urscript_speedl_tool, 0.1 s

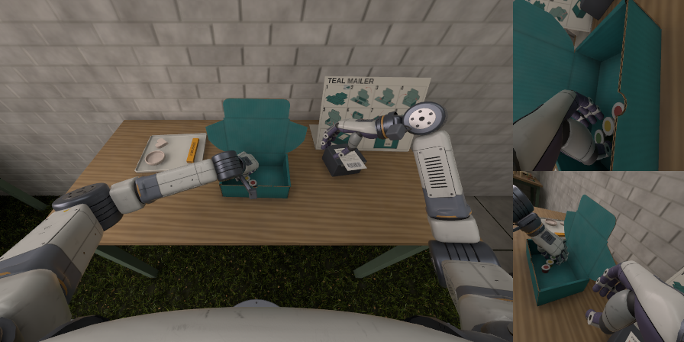R 231 394 416, -33 95 -1, -63 -21 75, 31, tips 15 24 124, 21 69 125, 4 70 125, -12 70 122, -27 72 110. L -48 554 448, -28 91 30, -73 0 -69, 38, tips 16 -20 125, 21 -73 126, 4 -73 125, -13 -74 121, -27 -76 109. Base. Head 0 50. Camera 1365, 0 77 64, 100 0 0

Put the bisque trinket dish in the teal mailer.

speedl(in_tool([0.000, 0.000, 0.000, 0.00, 0.00, 0.00]), a=5) # right
rq_move(173) # right
set_thumb([0.000, 0.000, 0.000]) # right
set_index([0.000, 0.000, 0.000]) # right
set_middle([0.000, 0.000, 0.000]) # right
set_ring([0.000, 0.000, 0.000]) # right
set_little([0.000, 0.000, 0.000]) # right
speedl(in_tool([-0.072, 0.018, -0.203, 0.00, 0.00, 0.00]), a=5) # left
rq_move(153) # left
set_thumb([0.000, 0.000, 0.000]) # left
set_index([0.000, 0.000, 0.000]) # left
set_middle([0.000, 0.000, 0.000]) # left
set_ring([0.000, 0.000, 0.000]) # left
set_little([0.000, 0.000, 0.000]) # left
set_base([0.000, 0.000, 0.00])
set_head([0.00, 0.00])
